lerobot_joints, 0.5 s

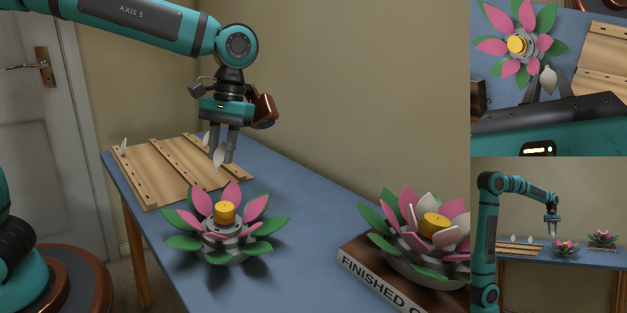R joints 32 1 105 -12 82 -48, 521 -336 147, -22 -10 -97, -33 94 -2, 31. Camera 204 -792 406, 56 71 -42, 79 -61 2
{"j1.pos": 31.6, "j2.pos": 1.1, "j3.pos": 104.9, "j4.pos": -11.7, "j5.pos": 82.1, "j6.pos": -48.5, "grip.pos": 28}

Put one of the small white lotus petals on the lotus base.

{"j1.pos": 36.1, "j2.pos": 5.7, "j3.pos": 104.4, "j4.pos": -15.9, "j5.pos": 78.8, "j6.pos": -57.3, "grip.pos": 26}
